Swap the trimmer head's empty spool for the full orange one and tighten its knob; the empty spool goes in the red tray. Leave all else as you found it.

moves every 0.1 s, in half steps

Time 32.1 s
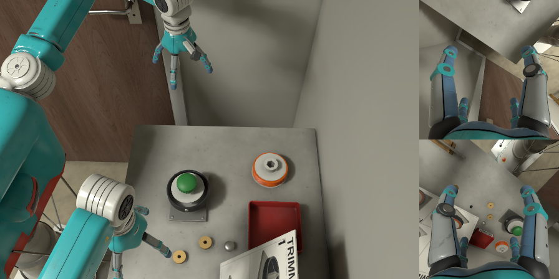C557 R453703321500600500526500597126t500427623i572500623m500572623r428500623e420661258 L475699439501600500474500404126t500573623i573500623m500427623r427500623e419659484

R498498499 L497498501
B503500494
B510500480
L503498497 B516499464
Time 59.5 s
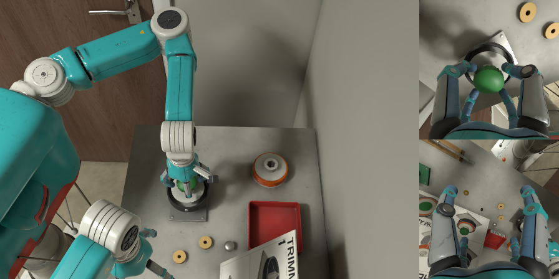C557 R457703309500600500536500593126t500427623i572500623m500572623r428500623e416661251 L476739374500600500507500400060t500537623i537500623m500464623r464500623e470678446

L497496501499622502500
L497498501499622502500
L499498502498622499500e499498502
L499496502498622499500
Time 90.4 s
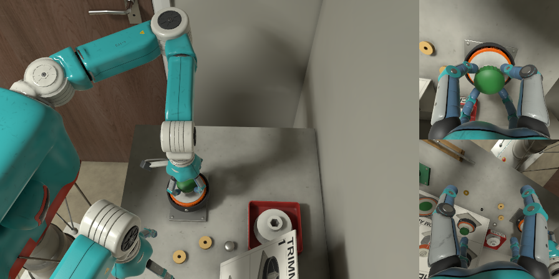C557 R457703309500600500536500593126t500427623i572500623m500572623r428500623e416660251 L476739374500600500416500554055t500534622i534500622m500466623r466500623e470679446

L497498501500378500500m500497500
L497498501501378498500t500502501i502500501e501494498
L498498499501378498500i502500501
L498496499500378500500r499500501
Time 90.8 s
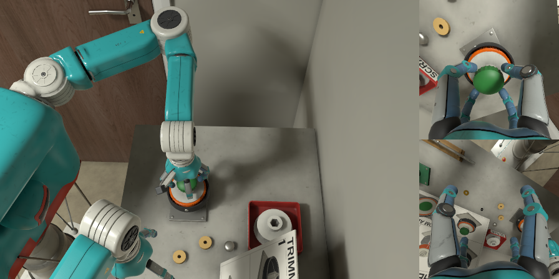C557 R457702309500600500536500593126t500427623i572500623m500572623r428500623e416660251 L476739374500600500405500467059t500536623i536500623m500464623r464500623e470678446

L497498501500378500500
L499498502500376500500r499500500
L500496500501378498500m500500501e502496501
L500496500501378498500
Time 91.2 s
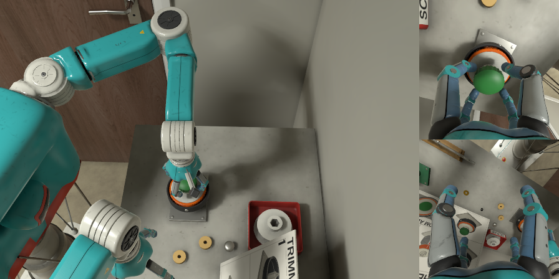C557 R457703309500600500536500593126t500427623i572500623m500572623r428500623e416660251 L476739374500600500467500406060t500537623i537500623m500463623r463500623e470678446

L498498499500378500500
L497498501500378500500e502496501
L497498501500378500500
L497496501501378498500
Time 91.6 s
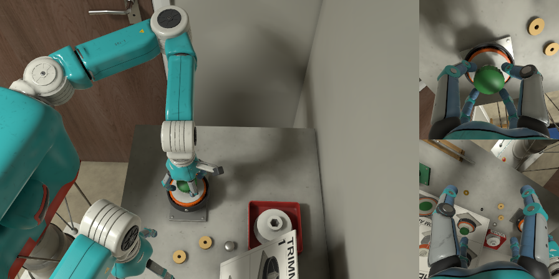C557 R457702309500600500536500593126t500427623i572500623m500572623r428500623e416660251 L476739374500600500553500415060t500537623i537500623m500464623r463500623e470677446

Re500504500 L497498501502378501500e501496498
L500498500500378500500
L500496500501378498500
L497496501501376498500
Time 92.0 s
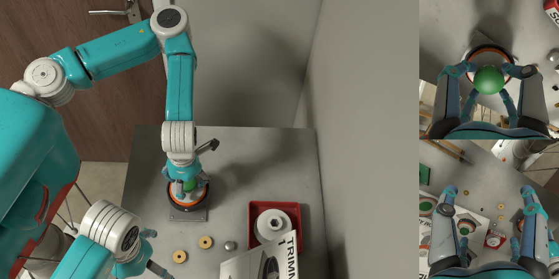C557 R457703309500600500536500593126t500427623i572500623m500572623r428500623e416660251 L476739374500600500599500488060t500537623i537500623m500464624r463500623e470677446

L497498501500378500500t500496500i496500500m500505500r504500500
L498498499500380500500t500495500i495500500m500506500r505500500e500496500
L500496500502386501500t500495500i495500500
L498496499502428501500t500495500i495500500m500505500r505500500
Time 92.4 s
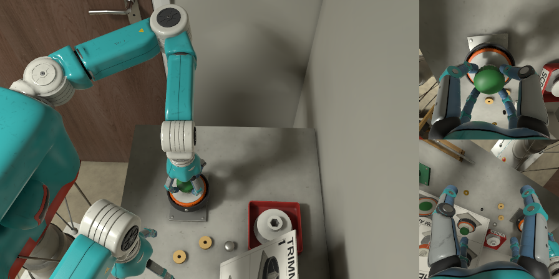C557 R457702309500600500536500593126t500427623i572500623m500572623r428500623e416660251 L476739374500600500579500561052t500533623i533500623m500468624r466500623e470676446

L497498501500472500500t500498500i495500500m500501500r504500500
Lt500494498i492500498m500509497r507500498
L497498501500508500500t500482493i476500490m500525489r523500491
L497498501500550500500t500473487i464500480m500537479r535500481
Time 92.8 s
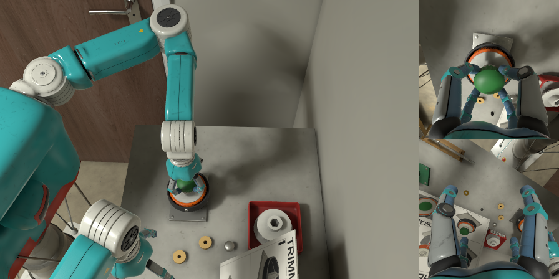C557 R457703309500600500536500593126t500427623i572500623m500572623r428500623e416660251 L476739374500600500565500576048t500531623i530500623m500470623r469500623e470677446

L498498499500596500500m500536481
L498496499500620500500t500476489i467500483m500534482r533500483e500496500
L498496499498622499500i468500483r532500484
L498496499498620499500
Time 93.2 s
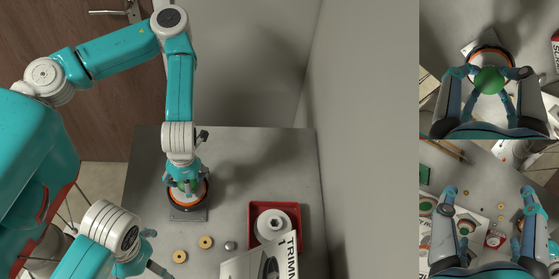C557 R457703309499600500536500593126t500427623i572500623m500572623r428500623e416661251 L476739374500600500600500508046t500530622i530500622m500471622r470500622e470677446

L498496499499622502500m500533483
L498496499499622502500
L498496499500622500500i468500484
L497496501498624499500e499496497
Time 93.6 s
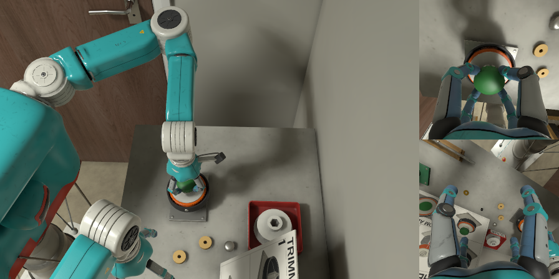C557 R457703309500600500536500593126t500427623i572500623m500572623r428500623e416660251 L476739374500600500569500428046t500530622i530500622m500470623r470500622e470678446

L498496499497624501500
L498496499499620502500
L497496501500622500500
L497496501500622500500
